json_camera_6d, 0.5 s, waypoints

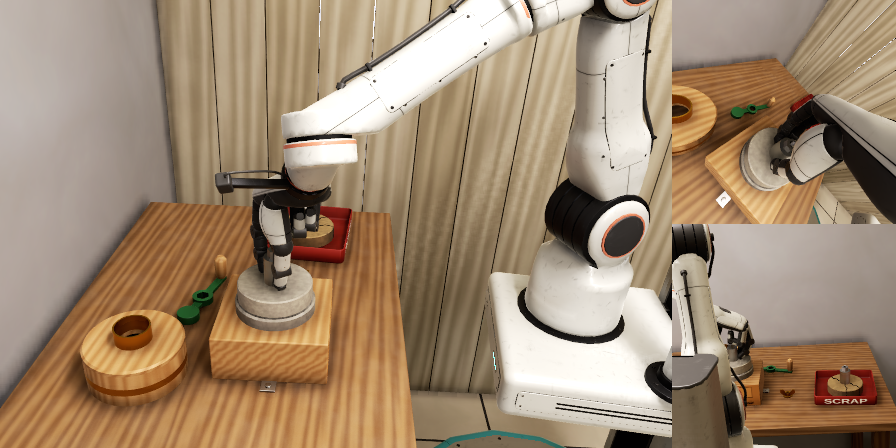R -96 69 905, -6 89 46, -31 -45 84, 28, tips 20 38 177, 34 87 178, 9 87 177, -14 61 79, -31 59 72. Base. Camera 641, 4 -88 -47
{"arm": {"position": [-0.096, 0.069, 0.905], "rotation": [-0.949, 0.091, -0.301, -0.309, -0.452, 0.837], "gripper": 0.028, "thumb": [0.020, 0.038, 0.177], "index": [0.034, 0.087, 0.178], "middle": [0.009, 0.087, 0.177], "ring": [-0.014, 0.061, 0.079], "little": [-0.031, 0.059, 0.072]}, "base": [0.000, 0.000, 0.000]}

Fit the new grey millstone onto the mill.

{"arm": {"position": [-0.095, 0.071, 0.906], "rotation": [-0.950, 0.095, -0.299, -0.308, -0.451, 0.838], "gripper": 0.059, "thumb": [0.021, 0.023, 0.176], "index": [0.034, 0.110, 0.177], "middle": [0.009, 0.105, 0.177], "ring": [-0.014, 0.057, 0.089], "little": [-0.030, 0.056, 0.080]}, "base": [0.000, 0.000, 0.000]}
